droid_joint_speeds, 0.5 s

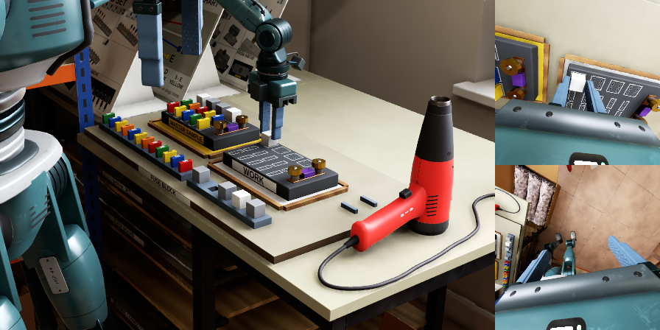R joints -20 134 32 103 -49 86 -148, 405 -299 1249, 0 0 -100, 0 -100 0, 110. L joints 57 87 -93 97 84 -56 62, 320 508 861, -1 0 -100, 77 -63 -1, 30. Torso joints 485. Base. Camera 701 -1093 1491, -24 89 -40, 96 26 1

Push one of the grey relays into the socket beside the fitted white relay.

[0.01, 0.01, 0.01, -0.02, 0.01, 0.02, -0.01, 0.00, 0.05, 0.26, 0.10, 0.69, -0.20, -0.21, 0.46, 0.70, -0.010, 0.000, 0.000, 0.000]
